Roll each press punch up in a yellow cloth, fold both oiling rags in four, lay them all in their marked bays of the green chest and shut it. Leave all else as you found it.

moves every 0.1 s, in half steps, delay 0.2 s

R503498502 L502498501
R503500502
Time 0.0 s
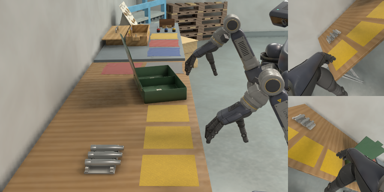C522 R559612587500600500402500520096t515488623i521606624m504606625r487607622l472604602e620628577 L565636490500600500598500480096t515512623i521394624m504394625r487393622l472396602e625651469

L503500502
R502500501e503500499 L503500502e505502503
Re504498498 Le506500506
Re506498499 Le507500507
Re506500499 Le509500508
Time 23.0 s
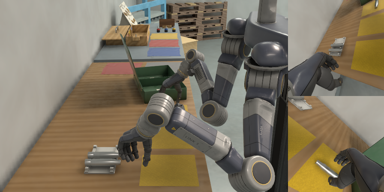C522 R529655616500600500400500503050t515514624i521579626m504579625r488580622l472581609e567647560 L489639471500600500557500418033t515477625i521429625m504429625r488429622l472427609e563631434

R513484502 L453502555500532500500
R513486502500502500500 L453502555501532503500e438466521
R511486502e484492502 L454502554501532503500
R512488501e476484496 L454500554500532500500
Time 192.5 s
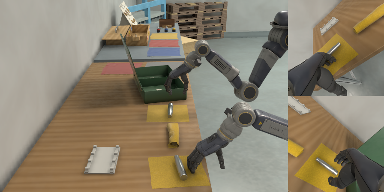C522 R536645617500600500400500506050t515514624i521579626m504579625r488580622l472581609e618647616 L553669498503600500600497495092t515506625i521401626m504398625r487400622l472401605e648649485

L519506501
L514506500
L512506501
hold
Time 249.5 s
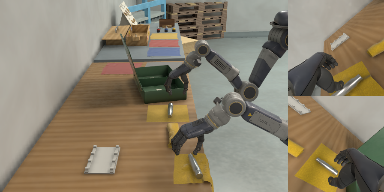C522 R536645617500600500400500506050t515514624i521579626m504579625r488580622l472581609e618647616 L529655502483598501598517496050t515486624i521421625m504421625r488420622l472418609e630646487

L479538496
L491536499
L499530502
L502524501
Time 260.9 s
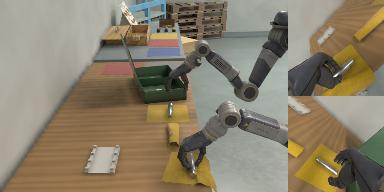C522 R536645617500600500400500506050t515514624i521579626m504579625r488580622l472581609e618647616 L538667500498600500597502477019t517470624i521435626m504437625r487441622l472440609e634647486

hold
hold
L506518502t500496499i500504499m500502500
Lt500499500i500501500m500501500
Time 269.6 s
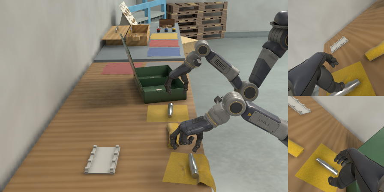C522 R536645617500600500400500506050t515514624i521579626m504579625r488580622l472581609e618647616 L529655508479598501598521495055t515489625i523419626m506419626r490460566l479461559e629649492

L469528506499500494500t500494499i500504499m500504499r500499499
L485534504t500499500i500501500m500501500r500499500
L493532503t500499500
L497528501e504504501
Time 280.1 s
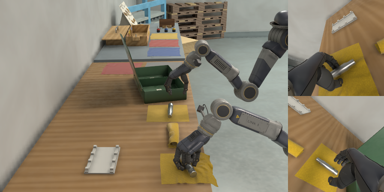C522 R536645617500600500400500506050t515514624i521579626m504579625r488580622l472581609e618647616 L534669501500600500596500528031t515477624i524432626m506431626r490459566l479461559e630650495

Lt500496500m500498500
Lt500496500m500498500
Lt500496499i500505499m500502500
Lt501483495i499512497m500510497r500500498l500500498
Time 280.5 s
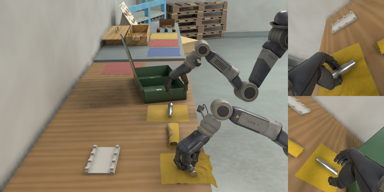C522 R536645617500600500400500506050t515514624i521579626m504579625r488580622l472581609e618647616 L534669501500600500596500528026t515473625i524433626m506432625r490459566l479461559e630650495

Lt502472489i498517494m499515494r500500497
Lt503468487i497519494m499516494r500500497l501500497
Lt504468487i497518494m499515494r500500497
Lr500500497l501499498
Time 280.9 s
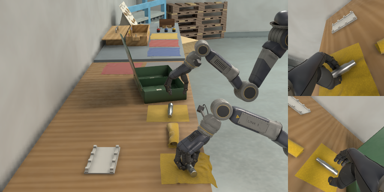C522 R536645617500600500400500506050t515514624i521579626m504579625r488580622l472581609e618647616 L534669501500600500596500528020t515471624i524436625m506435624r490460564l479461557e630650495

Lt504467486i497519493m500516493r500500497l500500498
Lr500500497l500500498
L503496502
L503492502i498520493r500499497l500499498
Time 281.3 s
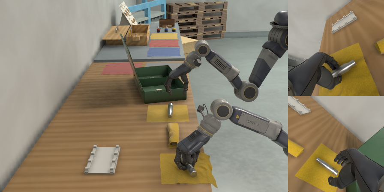C522 R536645617500600500400500506050t515514624i521579626m504579625r488580622l472581609e618647616 L534669501500600500596500528020t515471624i523436626m507436625r490460560l479460555e630650495

L502490501
L502486501
L502484501t504466486r499499499l500499499
L502484501
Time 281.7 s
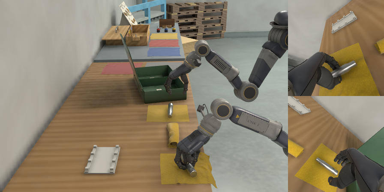C522 R536645616500600500400501506050t515514624i521579626m504579625r488580622l472581609e618647616 L534669501500600500596500528020t515471624i525437626m508436625r490459557l479460552e630650494

L503486502
L503486502r500499499l500499499
L502488501
L502490501
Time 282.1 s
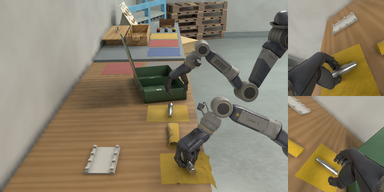C522 R536645617500600500400500506050t515514624i521579626m504579625r488580622l472581609e618647616 L534667501500600500596500528020t514471624i525437626m508435625r490458557l478459552e629650494

hold
hold
hold
L503496502500502500500
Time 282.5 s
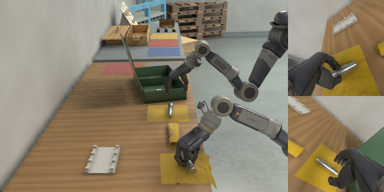C522 R536645617500600500400500506050t515514624i521579626m504579625r488580622l472581609e618647616 L534666501500600500596500528020t514471624i525437626m508435625r490458556l478458551e629649494

L506496502500504500500
L509496501500508500500
L510496499500512500500
L512496501500514500500
L513496502500516500500
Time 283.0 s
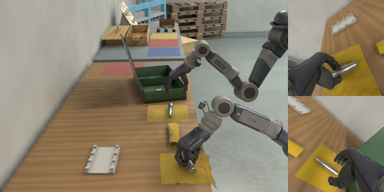C522 R536645617500600500400500506050t515514624i521579626m504579625r488580622l472581609e618647616 L535666501500600500597500524020t514471624i525437626m508435625r490458556l478458551e630650493

L513498502502518501500
L512498501502516501500
L510502499500510500500
L507504500
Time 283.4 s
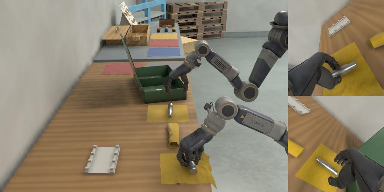C522 R536645617500600500400500506050t515514624i521579626m504579625r488580622l472581609e618647616 L538666501500600501599500510020t514471624i525437626m508435625r490458556l478458551e633651493

L504506501
L503504502
L503502502
hold
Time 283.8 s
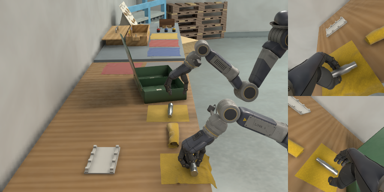C522 R536645617500600500400500506050t515514624i521579626m504579625r488580622l472581609e618647616 L538668501500600500600500508020t514471624i525437626m508435625r490458556l478458551e634651494

hold
L503496502
hold
hold
L502498501t504474490i497514495m498513495
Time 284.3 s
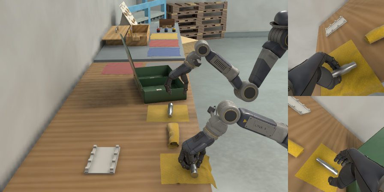C522 R536645617500600500400500506050t515514624i521579626m504579625r488580622l472581609e618647616 L538669501500600500600500508020t514471624i525437626m507435625r490458556l478458551e634652494

Lt501491498i499505499m499504499
Lt500501500i500499500m500499500
Lt500502500i500498500m501498500
Lt500502500i500497500m501497500
Lt500503500i500496500m500496500
Lt501511500i500488500m500489500r500500503l500502503
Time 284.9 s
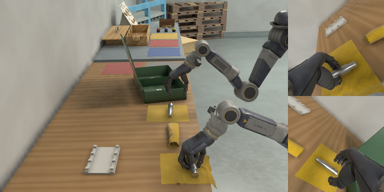C522 R536645617500600500400500506050t515514624i521579626m504579625r488580622l472581609e618647616 L538669501500600500600500508026t514475624i525435626m508433625r490458556l478458551e634652494

Lt501509500m499491500r500501504l500501503
Li499493499r500502507l501502505
Lt500501500m499499500r500500504l501501503
Lr500500504
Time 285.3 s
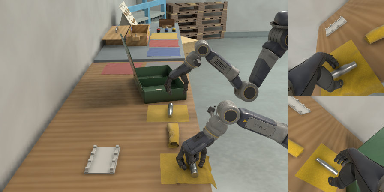C522 R536645617500600500400500506050t515514624i521579626m504579625r488580622l472581609e618647616 L538669501500600500600500508045t515483624i525424626m507423625r490459560l478460554e634652494

Lr500500502l500500502
Lr500500502
Lr500500502l500500502
hold
Lr500501501l500500501
hold
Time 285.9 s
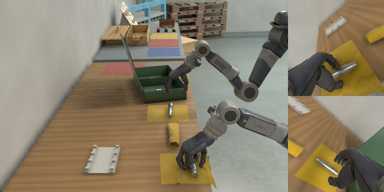C522 R536645617500600500400500506050t515514624i521579626m504579625r488580622l472581609e618647616 L538669501500600500600500508045t515483625i524423625m507423625r490460566l479460559e634652494

Ll501500501
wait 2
L502490501499500502500
L503482502
L503472502499502504500
L503468502500502507500
L516468501498504513500
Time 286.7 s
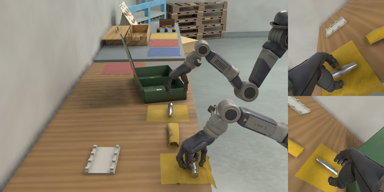C522 R536645617500600500400500506050t515514624i521579626m504579625r488580622l472581609e618647616 L539667501499600500600501508045t515483625i524423625m507423625r490460566l479460559e634651494

L529474503499504519500e542520516
L544486506499506526500
L554496505499506531500
L556504506499506531500
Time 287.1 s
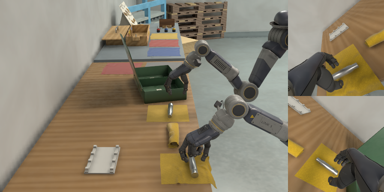C522 R536645617501600500400501506050t515514624i521579626m504579625r488580622l472581609e618647616 L542661501487599500599513505045t515483625i524423625m507423625r490460566l479460559e643656499

L550510507499506531500
L542516506499504531500
L535520505500504532500
L533526505500504532500
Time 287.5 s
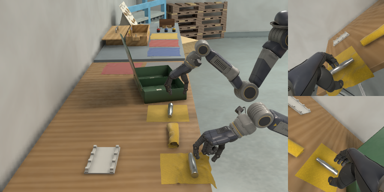C522 R536645617500600500400500506050t515514624i521579626m504579625r488580622l472581609e618647616 L553662502464593500593536501045t515483625i524423625m507423625r490460566l479460559e658662529

L530530506499502531500
L527530503499502531500
L521528502498504528500e498478557
L513526502499504526500e495486533
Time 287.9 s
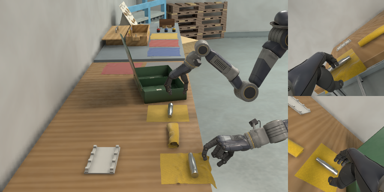C522 R536645617500600500400500506050t515514624i521579626m504579625r488580622l472581609e618647616 L558667503443582501582557500045t515483625i524423625m507423625r490460566l479460559e661657555

L506520502499502523500
L502516501499502519500
L501512498500502514500
L501508498501502510500
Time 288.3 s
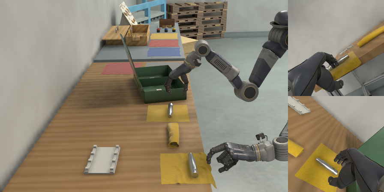C522 R536645617500600500400500506050t515514624i521579626m504579625r488580622l472581609e618647616 L560672503428570502570572498045t515483625i524423625m507423625r490460566l479460559e660655560

L502506501500500507500
hold
L502500501
hold
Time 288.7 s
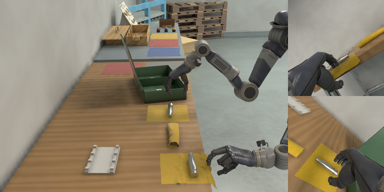C522 R536645617500600500400500506050t515514624i521579626m504579625r488580622l472581609e618647616 L560674503424564503564576498045t515483625i524423625m507423625r490460566l479460559e659655560

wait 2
L499498502
L498500503
L494500506
L493500507
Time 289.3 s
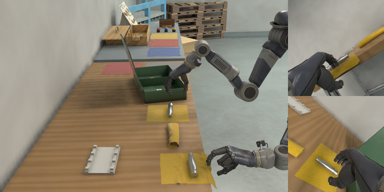C522 R536645617500600500400500506050t515514624i521579626m504579625r488580622l472581609e618647616 L559674503424565502564576498045t515483625i524423625m507423625r490460566l479460559e659655560

L490500508
L489500509
L486500510
L484500509
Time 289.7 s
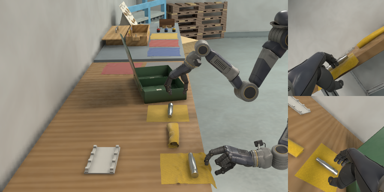C522 R536645617500600500400500506050t515514624i521579626m504579625r488580622l472581609e618647616 L557674505424565503565576498045t515483625i524423625m507423625r490460566l479460559e660655559

L484500506
L484498506
L488494504
L492488502
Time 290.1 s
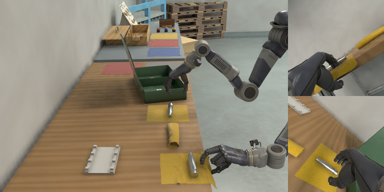C522 R536645617500600500400500506050t515514624i521579626m504579625r488580622l472581609e618647616 L553675506424565503565576498045t515483625i524423625m507423625r490460566l479460559e660656557

L497482501
L501480498
L502482497
L503482495
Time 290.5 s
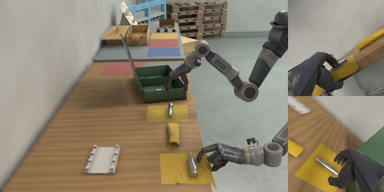C522 R536645617500600500400500506050t515514624i521579626m504579625r488580622l472581609e618647616 L551672507424565503565576498045t515483625i524423625m507423625r490460566l479460559e660656556

L503484492
L501486491
L499486490
L501488491
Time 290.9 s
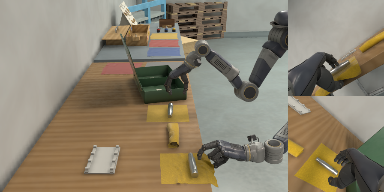C522 R536645617500600500400500506050t515514624i521579626m504579625r488580622l472581609e618647616 L551668505424565502565576498045t515483625i524423625m507423625r490460566l479460559e660657555

L503492492
L503494492
L502494494
hold
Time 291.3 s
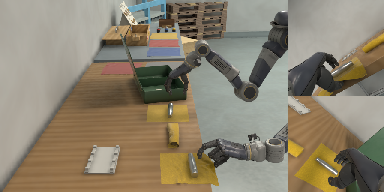C522 R536645617500600500400500506050t515514624i521579626m504579625r488580622l472581609e618647616 L551666503424565503564576498045t515483625i524423625m507423625r490460566l479460559e660658553

hold
hold
L506500499t500495500i500504500m500505500
L510502499
L510504499t500495500i500505500m500505500
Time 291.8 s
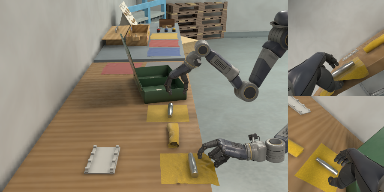C522 R536645617500600500400500506050t515514624i521579626m504579625r488580622l472581609e618647616 L551666503424565503564576498045t515483625i524423625m507423625r490460566l479460559e660658553

L510504499t500495500i500504500m500505500
L511504498t500495500i500504500m500505500
L511504498t500495500i500504500m500505500
L510504499t500495500i500504500m500505500
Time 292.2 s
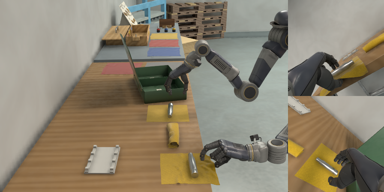C522 R536645617500600500400500506050t515514624i521579626m504579625r488580622l472581609e618647616 L553667502424565502564576498032t515477625i524429625m507431625r490460566l479460559e660657554

L510504499t500495500i500504500m500505500
L510504499t500495500i500504500m500505500e493498507
L510504499t500495500i500504500m500505500
L507502500t500495500i500504500m500505500
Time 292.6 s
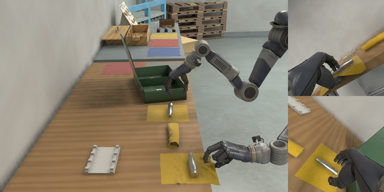C522 R536645617500600500400500506050t515514624i521579626m504579625r488580622l472581609e618647616 L555668502424564502564576498020t515471625i524435625m507437625r490460566l479460559e659657556

Lt500495500i500504500m500505500
Lt500495500i500504500m500505500
Lt500495500i500504500m500505500
Lt500495500i500505500m500506500
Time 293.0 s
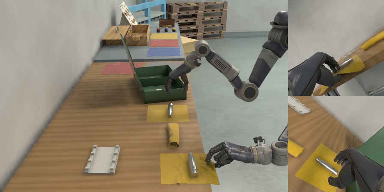C522 R536645617500600500400500506050t515514624i521579626m504579625r488580622l472581609e618647616 L556669502424564503564576498008t515465625i524440625m507443625r490460566l479460559e659657556

Lt500494500i500505500m500506500
Lt500494500i500505500m500506500
L500500500t500493499i500505500
Li500505500
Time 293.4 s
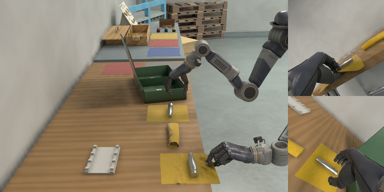C522 R536645617500600500400500506050t515514624i521579626m504579625r488580622l472581609e618647616 L556669502424565503564576498000t515460625i524445625m507448627r490460566l479460559e659657556

Lt500497498i499506499m499504498
Lt500490496i498504498m499508496
Lt501477491i497509496m498513493r500500498l500500498
Lt504464484i496513493m497517489r500500497
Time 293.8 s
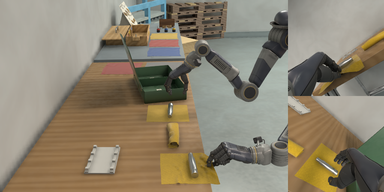C522 R536645617500600500400500506050t515514624i521579626m504579625r488580622l472581609e618647616 L556669502424565503564576498000t515461626i524450626m507450627r490460566l479460559e659657556

Lt504460481i496515492m496518488r500500497l500500497
Lr500500497
Lr500500497l501499498
Li497517492r500500497l501499498
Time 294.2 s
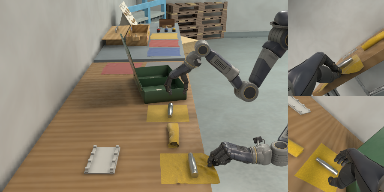C522 R536645617500600500400500506050t515514624i521579626m504579625r488580622l472581609e618647616 L556669502424565502564576498000t514458625i523451625m507451626r490460563l479460557e659657556

Lr500500497l500499498
Ll500500498
Lr500499497l500500498
L502494501l500499498
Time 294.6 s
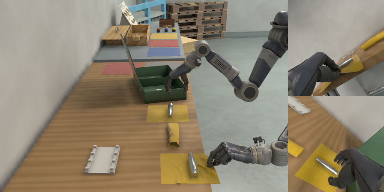C522 R536645617500600500400500506050t515514624i521579626m504579625r488580622l472581609e618647616 L556669502424565502564576498000t514457625i523449626m507450626r490460559l479459554e659657556

L499490502499500497500
L496486502500502493500r499499499l500499499
L494482501499502490500l500500499
L492480502501500488500r500499499
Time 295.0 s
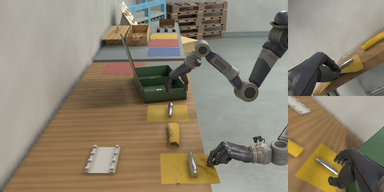C522 R536645617500600500400500506050t515514624i521579626m504579625r488580622l472581609e618647616 L555667502425567503566575497000t514457625i523449626m507450626r490459557l478458552e659657555

L489478502499500487500r500498499
L486476503498500484500
L483476503499500483500
L482478502500498478500
